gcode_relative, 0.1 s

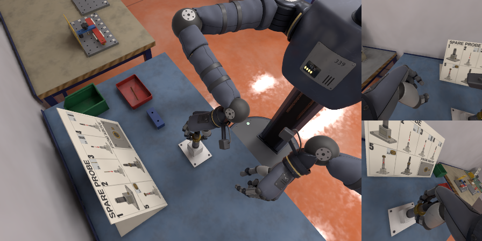R 509 -147 962, 1 1 -100, 60 -80 0, 25, tips 14 27 124, 24 66 125, 6 67 125, -10 43 56, -22 41 51. L 534 68 1054, 24 -56 -79, -92 -40 0, 13, tips 15 -27 124, 15 -67 126, 7 -43 74, -10 -40 66, -21 -39 60. Base. Camera 768 80 1723, -30 -37 -88, -76 65 -1

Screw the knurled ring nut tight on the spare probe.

T1 G91 G1 X0.0 Y0.0 Z0.0 A0.1 B-0.1 C-11.7 S9.9
T1 M100 (thumb) 0.9 -1.2 1.0
T2 G91 G1 X0.0 Y0.0 Z0.0 A0.0 B0.0 C0.0 S13.2
